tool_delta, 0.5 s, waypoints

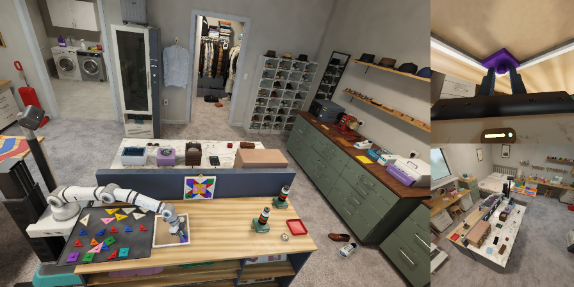R -49 1220 766, 51 83 -22, 40 0 92, 25. Base. Camera 1255, 7 53 85, 99 -13 0

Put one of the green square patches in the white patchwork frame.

R495499491500500500501 B500500500
